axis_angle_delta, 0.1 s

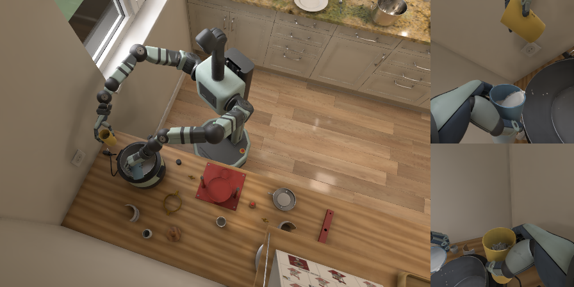R 690 -131 329, 8 81 -59, 100 -10 1, 47, tips 12 12 104, 17 72 107, 3 72 106, -10 71 102. L 680 58 276, 31 3 -95, -88 38 -28, 46, tips 14 -4 104, 17 -62 105, 3 -64 105, -11 -62 102. Base. Camera 634 622 1527, -25 -28 -93, -74 67 0

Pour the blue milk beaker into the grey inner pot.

right position: 0.0 0.0 0.0; rotation: -0.99 -0.12 -0.11 0.1; gripper: 3.2; thumb: 0.0 3.2 -0.9; index: 0.0 -0.7 0.0; middle: 0.0 -2.0 -0.5; ring: 0.0 -0.4 0.0
left position: 0.0 -0.5 -0.5; rotation: 0.75 -0.48 -0.45 7.8; gripper: 3.2; thumb: 0.1 -3.7 -0.8; index: 0.0 2.4 -0.7; middle: 0.0 1.3 -0.4; ring: 0.0 0.4 -0.1
base: 0.0 0.0 0.0
